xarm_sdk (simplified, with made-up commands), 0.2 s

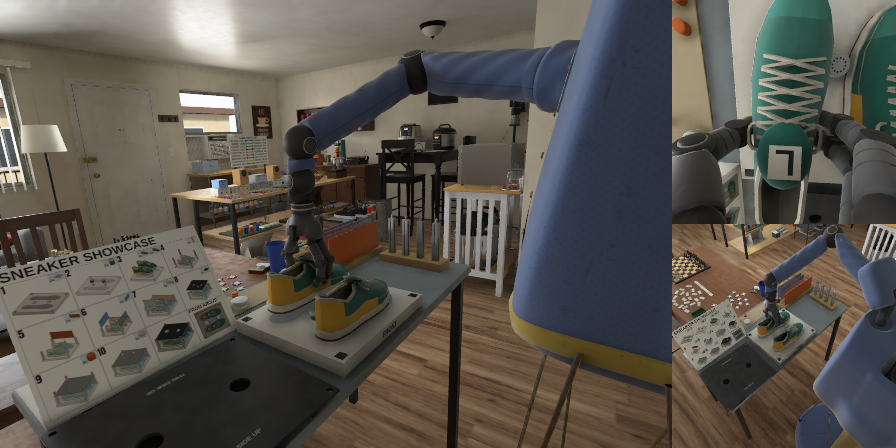R 738 -46 112, 0 1 -100, -100 -7 0, 70, tips 0 -45 176, 15 49 178, -15 46 178. Base. Camera 55 610 476, 64 -74 -23, -76 -65 -4
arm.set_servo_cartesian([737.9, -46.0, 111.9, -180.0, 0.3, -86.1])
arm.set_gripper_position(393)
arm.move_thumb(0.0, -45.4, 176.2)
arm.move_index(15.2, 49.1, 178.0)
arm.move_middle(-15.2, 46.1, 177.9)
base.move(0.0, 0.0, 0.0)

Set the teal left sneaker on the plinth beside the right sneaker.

arm.set_servo_cartesian([738.5, -46.1, 108.5, -179.8, 0.3, -86.2])
arm.set_gripper_position(310)
arm.move_thumb(0.0, -15.6, 168.3)
arm.move_index(15.2, 24.5, 174.0)
arm.move_middle(-15.2, 21.1, 173.7)
